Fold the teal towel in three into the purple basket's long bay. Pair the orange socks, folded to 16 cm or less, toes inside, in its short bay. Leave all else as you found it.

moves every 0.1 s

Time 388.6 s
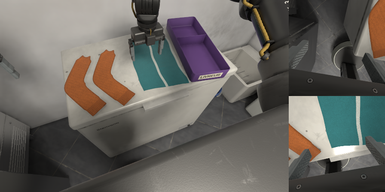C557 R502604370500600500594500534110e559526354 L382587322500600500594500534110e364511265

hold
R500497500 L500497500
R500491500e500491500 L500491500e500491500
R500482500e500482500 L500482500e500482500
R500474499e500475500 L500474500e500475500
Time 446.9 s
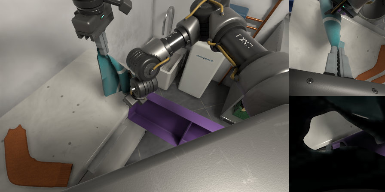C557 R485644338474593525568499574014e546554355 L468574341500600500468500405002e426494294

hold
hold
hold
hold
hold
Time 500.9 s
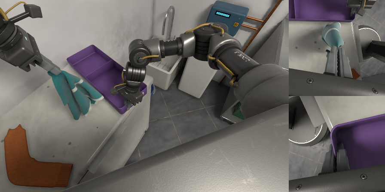C557 R478653332477594476428500569003e553572353 L433580326527595515556498417002e376496267

L497494499
L498494500
L498494500500500501500
L498494500
L498495499
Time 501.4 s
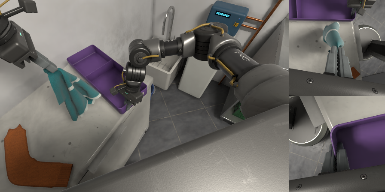C557 R478653332477594476428500569003e553572353 L432577326526595515556498417002e376494266

Le502496497
L499498500
hold
hold
hold
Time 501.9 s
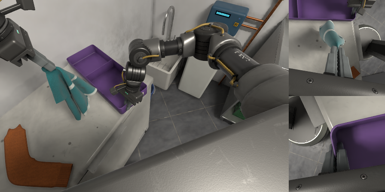C557 R478652332477594476428500569003e553572353 L431576326526595515556498417002e377493265

hold
hold
hold
hold
hold
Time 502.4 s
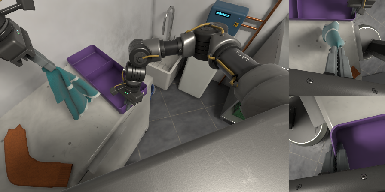C557 R478652332477594476428500569003e553572353 L431576326526595515556498417002e377493265

hold
hold
hold
hold
hold
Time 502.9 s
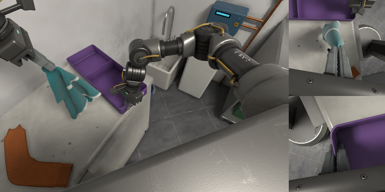C557 R478652332477594476428500569003e553572353 L431576326526595515556498417002e377493265

hold
hold
hold
hold
hold
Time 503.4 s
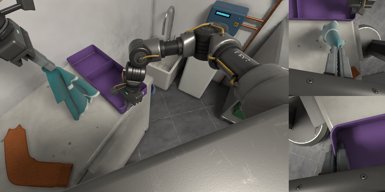C557 R478652332477594476428500569003e553572353 L431576326526595515556498417002e377493265

hold
hold
hold
hold
hold
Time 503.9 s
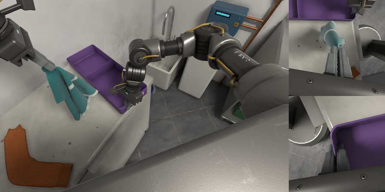C557 R478652332477594476428500569003e553572353 L431576326526595515556498417002e377493265

hold
hold
hold
hold
hold
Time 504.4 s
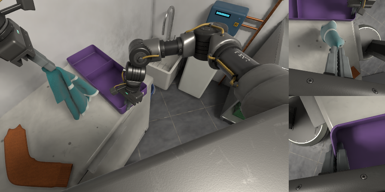C557 R478652332477594476428500569003e553572353 L431576326526595515556498417002e377493265

hold
hold
hold
hold
hold
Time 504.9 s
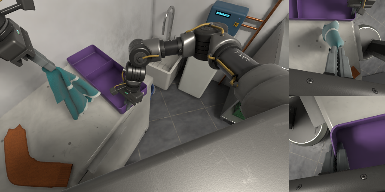C557 R478652332477594476428500569003e553572353 L431576326526595515556498417002e377493265

hold
hold
hold
hold
R500499500500500500525
hold
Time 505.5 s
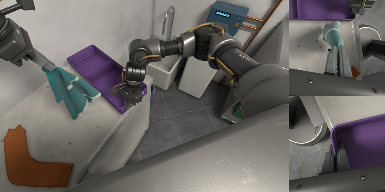C557 R478652332477594476428500569008e553572353 L431576326526595515556498417002e377493265

hold
hold
hold
hold
hold
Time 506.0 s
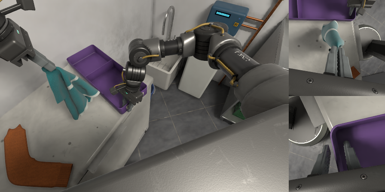C557 R478652332477594476428500569028e553572353 L431576326526595515556498417002e377493265

hold
hold
hold
R503490502500500500522
R506478505
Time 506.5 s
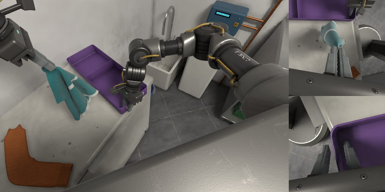C557 R478651332477594475428500569028e553571353 L431576326526595515556498417002e377493265

R508465510500500501500
R509459512499501502500e516472506 L500499499499500501500
R507455514498503504500e521471505 L500499500498500503500
R505454517496505505500 L500498500496500506500
R502455519494507507500 L501498500495500509500
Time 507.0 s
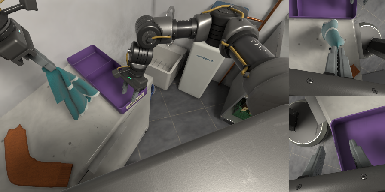C557 R482632338472592474430498572050e562560356 L431576326523597513556498418002e380492267

R498454521493508510500 L501497500494500510500
R493455519492509511500 L501497500493500511500
R487454517491510512500 L500497500493500512500
R481456513491510511500 L500497500493500512500
R478458510491509510500 L500497500494500511500
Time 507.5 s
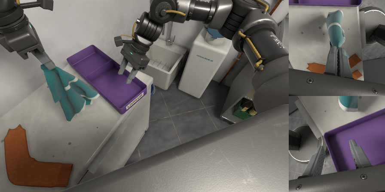C557 R477610347452582469443498582050e571554355 L431575326504600502557499418002e394486274

R480465507492507508500 L500497500495500509500
R483473505494505507500 L499498499496500507500
R490485503497503504500
L500500500499500502500
hold
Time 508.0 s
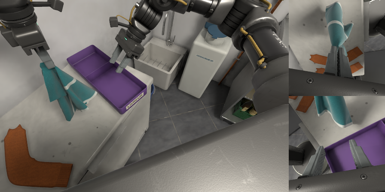C557 R471599349442574466449500586050e570553355 L431574326494600496557500418002e403483277

hold
hold
hold
hold
hold
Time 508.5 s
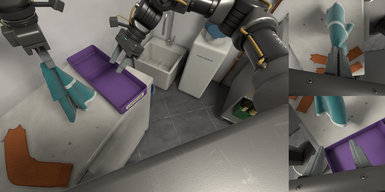C557 R471599349442574466449500586050e570553355 L431574326494600496557500418002e403483277

hold
hold
hold
hold
hold
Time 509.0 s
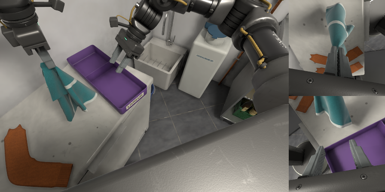C557 R471599349442574466449500586050e570553355 L431574326494600496557500418002e403483277

hold
hold
hold
hold
hold
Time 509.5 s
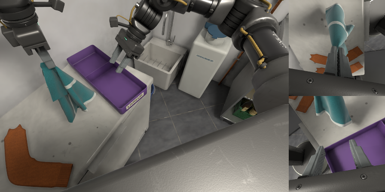C557 R471599349442574466449500586050e570553356 L431574326494600496557500418002e403483277

hold
hold
hold
hold
hold
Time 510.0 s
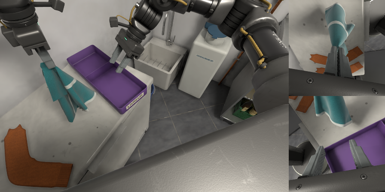C557 R471599349442574466449500586050e570553356 L431574326494600496557500418002e403483277

hold
hold
hold
hold
hold
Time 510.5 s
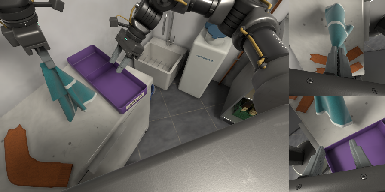C557 R471599349442574466449500586050e570553356 L431574326494600496557500418002e403483277

hold
hold
hold
hold
hold
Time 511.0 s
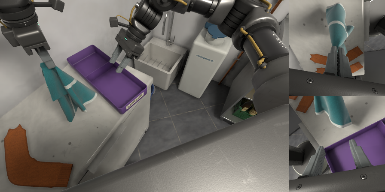C557 R471599349442574466449500586050e570553356 L431574326494600496557500418002e403483277

hold
hold
hold
hold
hold
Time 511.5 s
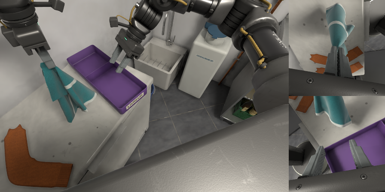C557 R471599349442574466449500586050e570553356 L431574326494600496557500418002e403483277

hold
hold
hold
hold
hold
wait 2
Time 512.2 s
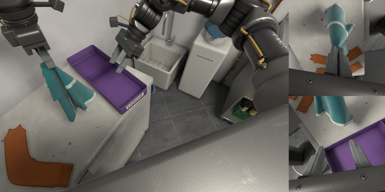C557 R471599349442574466449500586050e570553356 L431574326494600496557500418002e403483277

hold
hold
hold
hold
hold
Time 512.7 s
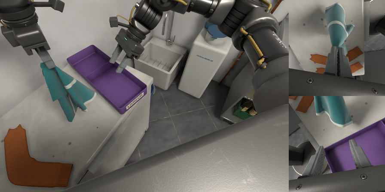C557 R471599349442574466449500586050e570553356 L431574326494600496557500418002e403483277

hold
hold
hold
hold
hold
R498503490500505500494
